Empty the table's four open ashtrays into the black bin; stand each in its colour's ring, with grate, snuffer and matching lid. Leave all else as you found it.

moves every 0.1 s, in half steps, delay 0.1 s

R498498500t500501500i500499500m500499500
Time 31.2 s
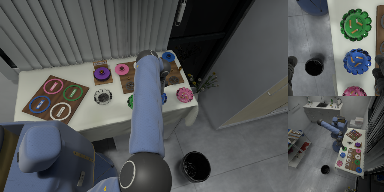C559 R529704369500600500490500600152t500408677i515590678m485590678e506607259

R497494496500498500500t500509500i500491500m500491500
R494486491502494498500t500512500i500488500m500488500
R491470477505488495500t500508500i500495500m500495500
R488452462507480495500t500506502i500496501m500496501
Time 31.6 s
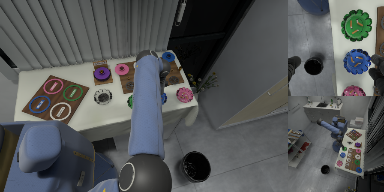C559 R529701367501600502486498599138t500419677i515580679m485580679e506605255

R485430446511472494500t500499500i500498500m500498500
R483414434513464491500t500500499e474456389
R480402422514458489500t500501498i500498499m500498499
R477394417516454489500t500507501i500496501m500496501
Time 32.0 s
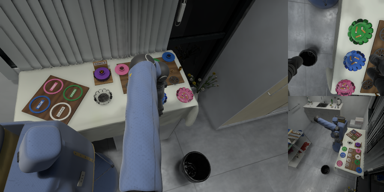C559 R526685354506599512461492592135t500420677i515577679m485577679e500596233

R477394417516454489500t500518503i500487502m500487502
R479396416514454489500t500503501i500498500m500498500e457478366
R478394419514454489500t500495499i500504499m500504499e451484367
R478392421516454489500i500508498m500508498e454492371
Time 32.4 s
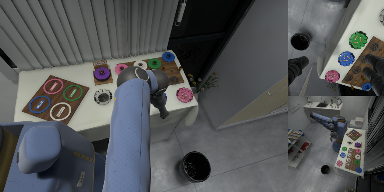C559 R521663336509596526432487572123t500427678i515573679m485573679e491591203

R478394419516454489500t500494498
R480394418514454489500
R480396418514454487500
R480396420514454487500e453514399
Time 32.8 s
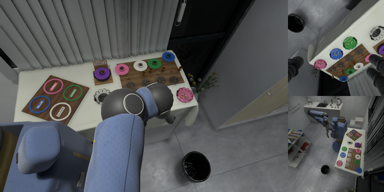C559 R517641319507591540411487543134t500421677i515578678m485578678e482592178

R478394421516454489500e452516403
R478394421516454489500
R480398422514456489500
R481402426514458489500
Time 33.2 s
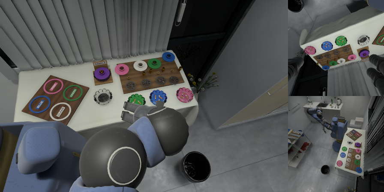C559 R513618301499586552401493510134t500421676i515578678m485578678e472596160

R484414438513462491500
R486428448509468492500
R489448464505478495500
R490466480504486497500
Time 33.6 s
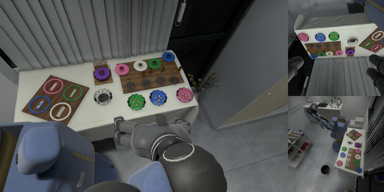C559 R510603290492582557401499486134t500421676i515578678m485578678e465597153

R494484491
R498494498502498500500
hold
hold
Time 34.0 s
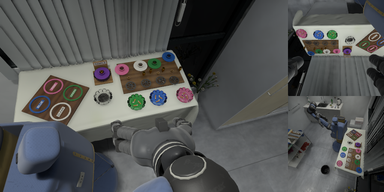C559 R510601288490581558401500483134t500421676i515578678m485578678e465597152

hold
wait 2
R495496505
hold
R495496505
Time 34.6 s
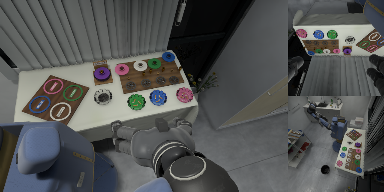C559 R510601288490581558401500483134t500421676i515578678m485578678e465597152

hold
hold
hold
B498499504
B495498513
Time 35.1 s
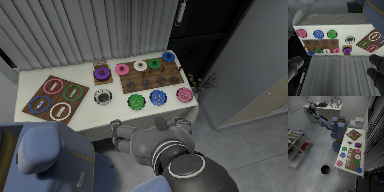C559 R509601289490581558401500483134t500421676i515578678m485578678e465597152

B490496524
B486494535
B482492545
B478490554
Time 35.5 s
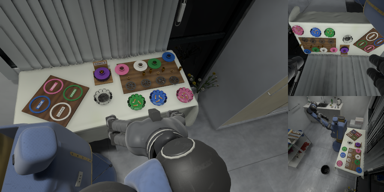C559 R504601295486581557403500476134t500421676i515578678m485578678e472597156

B475488562
B473486570
B471486575
B468485579
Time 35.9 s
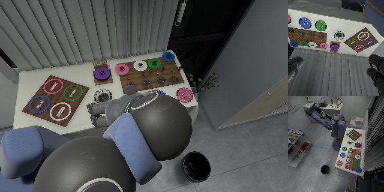C559 R489601308475581553409500458134t500421676i515578678m485578678e484597166

B467484581
B467484582
B468484581
B469485579
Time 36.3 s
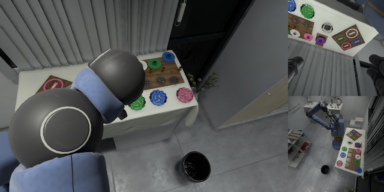C559 R466601319464581546422500438134t500421676i515578678m485578678e495597181

B471486575
B473487569
B475488562
R496498499 B478490554
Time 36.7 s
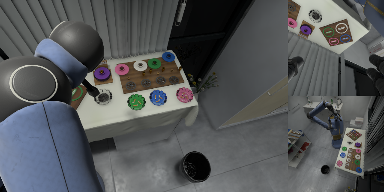C559 R444601326455581537437500422134t500421676i515578678m485578678e501597196

B482492545
B486493535
B490495524
B494498514
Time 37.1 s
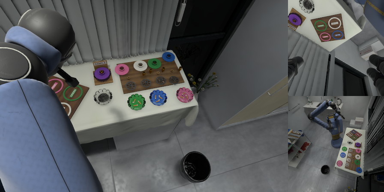C559 R431601327450581531447500415134t500421676i515578678m485578678e504597204

hold
hold
hold
hold
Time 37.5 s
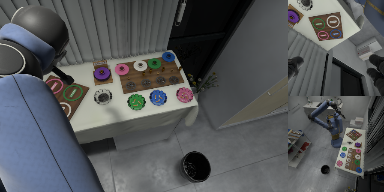C559 R430601327450581530448500414134t500421676i515578678m485578678e504597205

hold
hold
hold
R503508504500502500500
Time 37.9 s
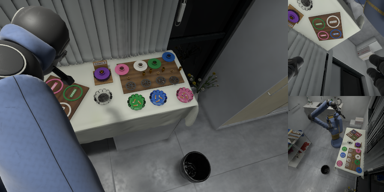C559 R430601327450581531448500415134t500421676i515578678m485578678e504597205

R512522510500506500500
R526546519498512498500
R538566527498518498500e542532506
R552588537498524498500e560546513
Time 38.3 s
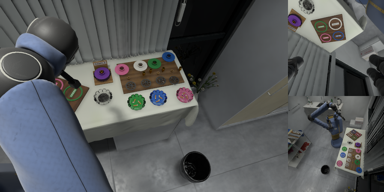C559 R435610331453581534441499419134t500421676i515578678m485578678e509601205

R563604542498528498500
R568612546498530498500
R566610546497532496500
R565610548497532496500e539538500
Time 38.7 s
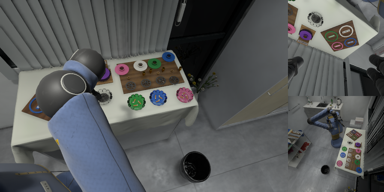C559 R450633341461582541426498433134t500421676i515578678m485578678e521611208

R565610548497532496500e537536501
R566612546499530496500e536538505
R569612548497530496500e535536511
R569612548498532498500e532536516
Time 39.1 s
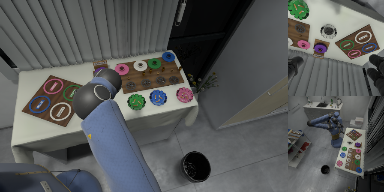C559 R465657351472584547413498451134t500421676i515578678m485578678e528618210

R569612548498532498500e531534520
R567612548499532496500e530534527
R567610548499532496500e527532531
R567612550497532496500e524532538
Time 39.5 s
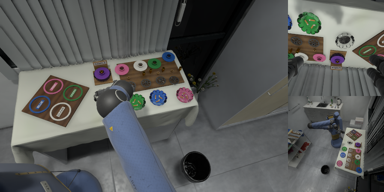C559 R481682361484585550404498472134t500421676i515578678m485578678e534624216

R567612550497530496500e523532542
R567610550497530496500e522532547
R564606546500530498500e520532547
R557594542500528498500e517530546
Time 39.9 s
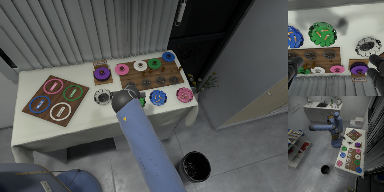C559 R496705371496586550400499494134t500421676i515578678m485578678e538630226

R548578535499524496500e514526542
R531554524499516496500e510520531
R517530515500510498500e507514517
R507510507e505508505
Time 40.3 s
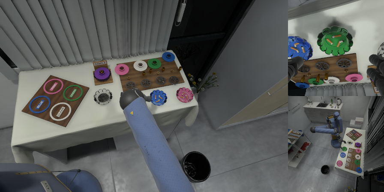C559 R504719377503587550400500506134t500421676i515578678m485578678e540634233

hold
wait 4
R498496500
hold
R498496500
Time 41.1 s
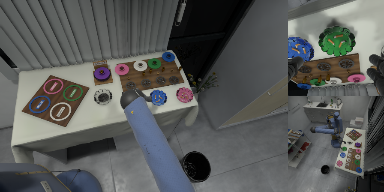C559 R505719377503587550400500507134t500421676i515578678m485578678e539634233

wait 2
R499500496500494500500
R502504491500490500500
R507522493502488500500
R504544501502486500500
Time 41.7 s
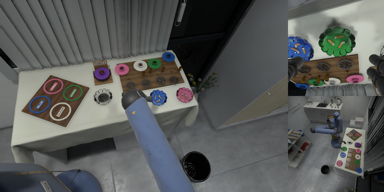C559 R505720376501587550400500502134t500421676i515578678m485578678e542637231

R501572516500490500500e520538520
R497588527e516536538
R494586532e513536544
R493570528
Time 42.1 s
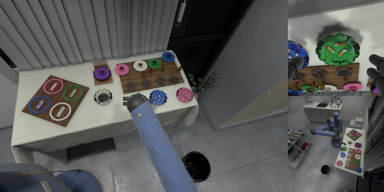C559 R506736380498587550400500496134t500421676i515578678m485578678e545643238

R494546522
R496526513
R497510507
hold
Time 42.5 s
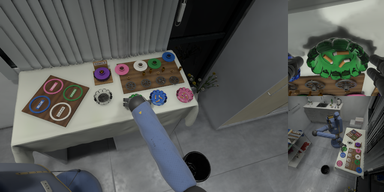C559 R505745384498587550400500497134t500421676i515578678m485578678e546647243

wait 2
Rt500506500i500495500m500495500
hold
Ri500495500m500495500
Ri500495500m500495500
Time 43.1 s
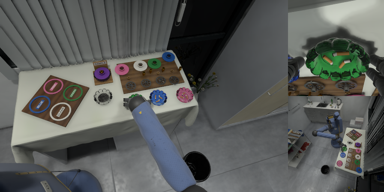C559 R505745384498586550400500497124t500426676i515573678m485573678e546647243

Rt500501500i500495500m500495500
Rt500502500i500495500m500499500
Rt500503500i500495500m500501500
Rt500503500i500499500
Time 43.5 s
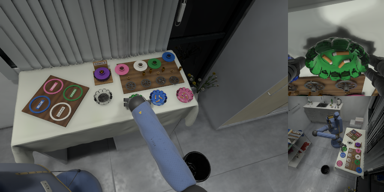C559 R505745384498586550400500497119t500428676i515569678m485572678e546647243

Rt500499500i500499500m500498500
Rt500505501i500494501m500493501
Rt500512501i500489501m500488501
Rt500517501i500486501m500486501
Rt500516501
Rt500517501i500485501m500486501
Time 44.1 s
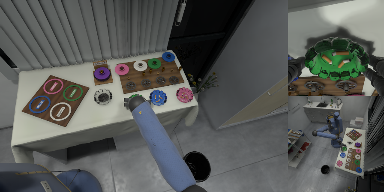C559 R505746384498586550400500496115t500430677i515567678m485569678e546647243

hold
hold
hold
hold
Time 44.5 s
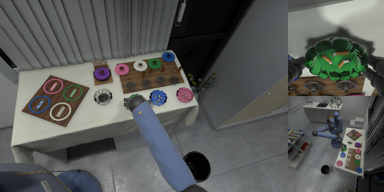C559 R505746384498587550400500496114t500431677i515566678m485568678e546647243

hold
hold
hold
hold
R498492498
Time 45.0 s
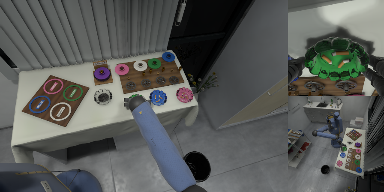C559 R505746384498586550400499497114t500431677i515566678m485568678e546647243

R498484498
R498468498
R497450496e493480487
R498438490e492476479
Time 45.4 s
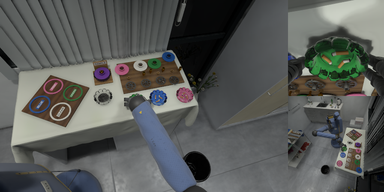C559 R506742384498586550400500497114t500431677i515566678m485568678e545645241

R500438482e493480475
R502448481e497488474
R502464487e498492482
R499478494
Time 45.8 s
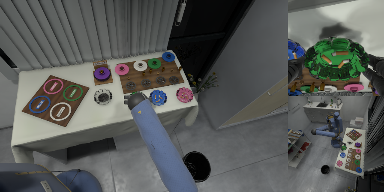C559 R506731381498586550400500496114t500431677i515566678m485568678e543641236

R497490496
hold
hold
hold
R509496496
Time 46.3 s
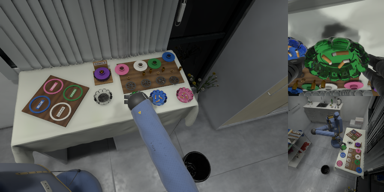C559 R506730381498586550400500496114t500430677i515566678m485568678e543640236

R525496493
R555498487
R580498482500498500500e519526462
R607500475e523530451
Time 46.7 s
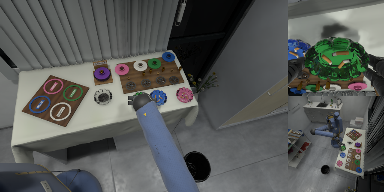C559 R517731378498587550400500496114t500430677i515566678m485568678e546644231

R623500471e522532449
R631502470e521532451
R633502470500500498500e516530458
R631500472e513526465
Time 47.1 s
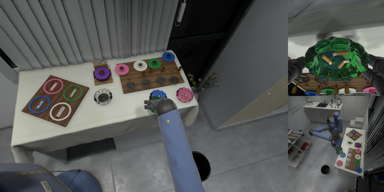C559 R545732372497587550400499495114t500430677i515566678m485568678e550650220

R633498472500500498500e515532473
R633498472e522548479
R633502470500500498500e520546488
R631502470e511526496
